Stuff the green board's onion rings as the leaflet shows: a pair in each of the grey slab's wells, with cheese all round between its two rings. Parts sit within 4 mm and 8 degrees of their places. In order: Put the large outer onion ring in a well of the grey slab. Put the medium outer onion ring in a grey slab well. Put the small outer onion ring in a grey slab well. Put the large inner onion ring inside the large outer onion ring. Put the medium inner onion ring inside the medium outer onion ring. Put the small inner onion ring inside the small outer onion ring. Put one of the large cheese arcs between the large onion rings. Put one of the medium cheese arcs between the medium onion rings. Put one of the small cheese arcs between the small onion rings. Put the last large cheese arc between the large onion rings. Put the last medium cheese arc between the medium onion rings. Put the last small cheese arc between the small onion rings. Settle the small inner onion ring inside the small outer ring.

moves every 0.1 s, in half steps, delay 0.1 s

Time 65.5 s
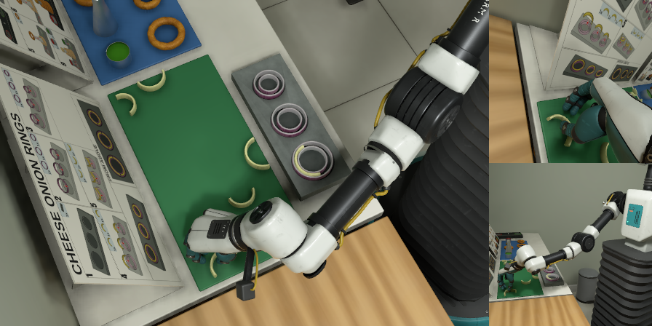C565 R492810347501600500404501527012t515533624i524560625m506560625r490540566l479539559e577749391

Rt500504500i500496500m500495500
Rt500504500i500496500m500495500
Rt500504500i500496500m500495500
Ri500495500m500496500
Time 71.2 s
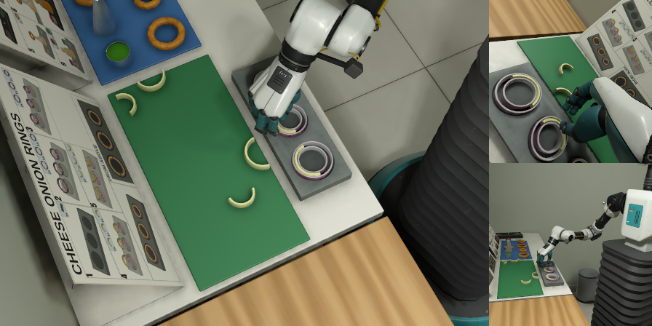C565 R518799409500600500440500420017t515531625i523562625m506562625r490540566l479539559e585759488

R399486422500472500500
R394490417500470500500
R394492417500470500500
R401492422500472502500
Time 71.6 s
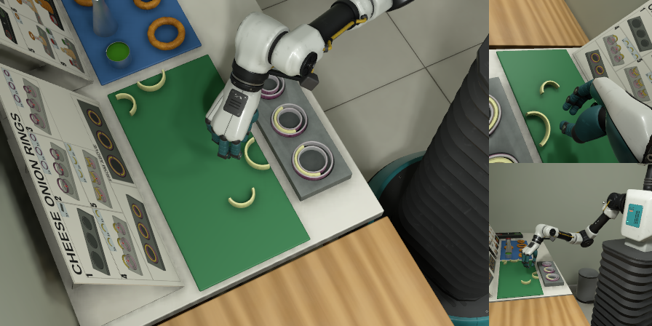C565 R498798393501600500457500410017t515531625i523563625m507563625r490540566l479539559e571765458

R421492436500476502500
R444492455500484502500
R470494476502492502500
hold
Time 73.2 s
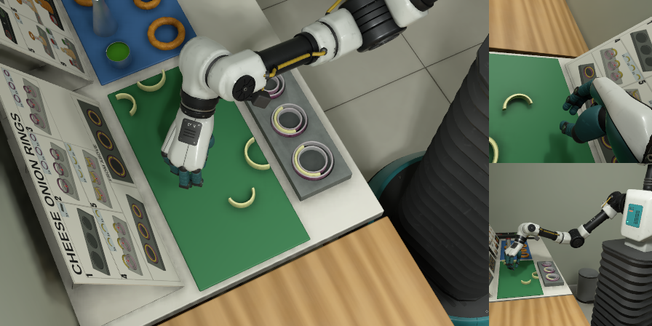C565 R485797383500600501468500405017t515531625i523563625m507563625r490540566l479539559e562759440

B494493510
B489489517
B484484523
B480479529
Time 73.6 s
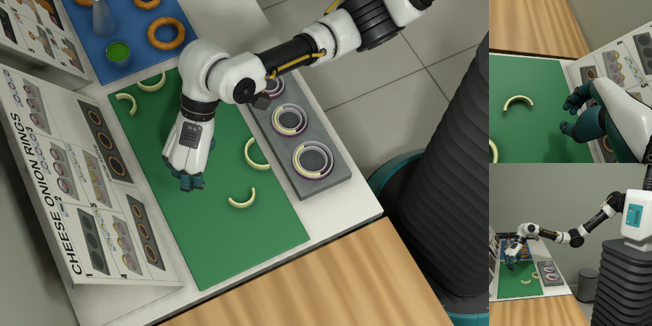C565 R486797382500600501473501404017t515531625i523563625m507563625r490540566l479539559e561759442

B477475536
B474473541
B472470544
B470467547
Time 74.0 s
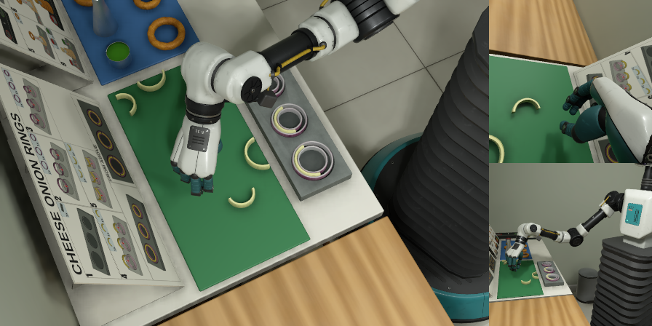C565 R490797379500600501482501402017t515531625i523563625m507563625r490540566l479539559e558759447

B469465549
B468464551
B468465551
B469466549
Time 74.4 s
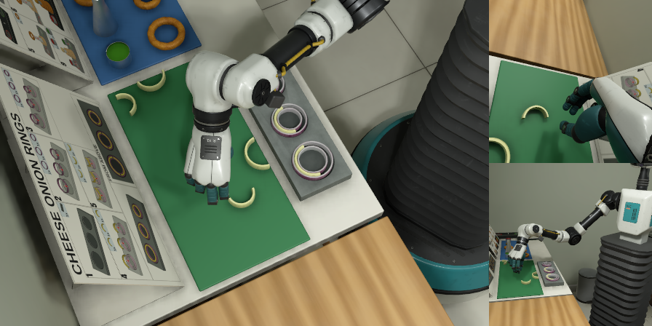C565 R496797376500600500497500400017t515531625i523563625m507563625r490540566l479539559e553759453

B470467548
B472470544
B474473540
B477475535
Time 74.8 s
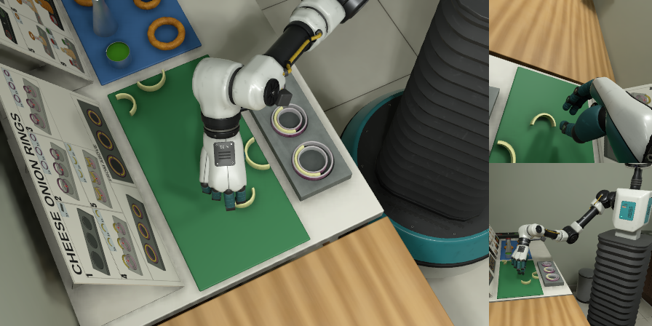C565 R502797374500600500511500401017t515531625i523563625m507563625r490540566l479539559e548759458

R502496498 B481479529
B485484523
B490490516
B494494509
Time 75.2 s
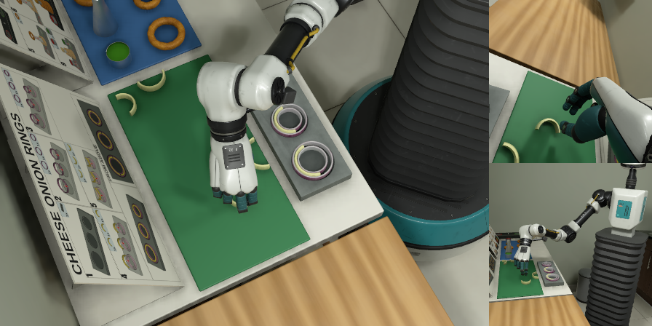C565 R505797373500600500519500402017t515531625i523563625m507563625r490540566l479539559e545759460

hold
hold
hold
hold
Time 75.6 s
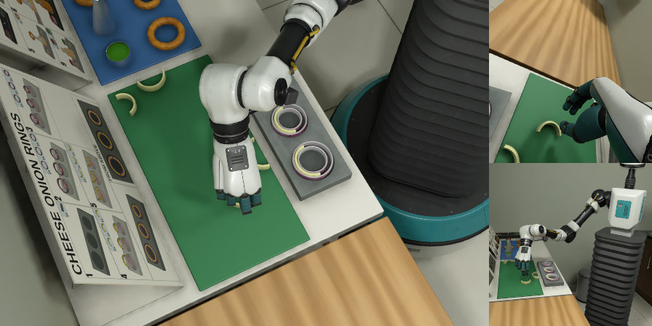C565 R506797373500600501520501402017t515531625i523563625m507563625r490540566l479539559e545759460

hold
hold
hold
hold
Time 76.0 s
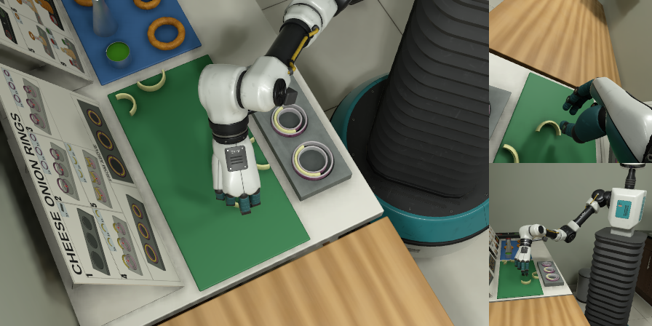C565 R506797373500600500520500402017t515531625i523563625m507563625r490540566l479539559e545759460

R502514502
R499530504
R499542504500502500500
R499538504
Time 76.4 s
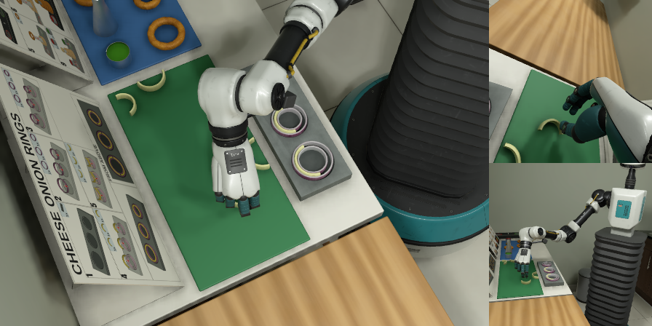C565 R506802373500600500519500402017t515531625i523563625m507563625r490540566l479539559e545760460

R501526504
hold
hold
hold
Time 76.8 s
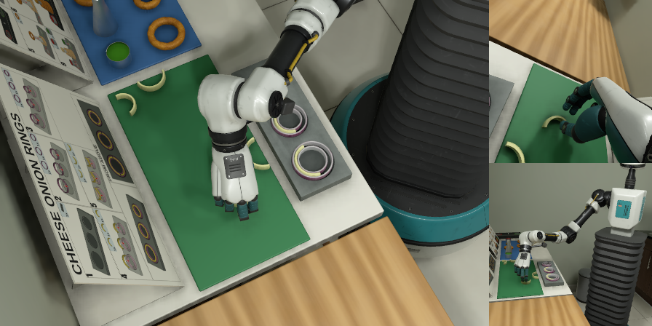C565 R505806374500600500519500402017t515531625i523563625m507563625r490540566l479539559e546760460

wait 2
R502514500500502500500
R502528500500504500500t500506500i500495500m500495500
R502526500
R502510500t500506500i500494500m500495500
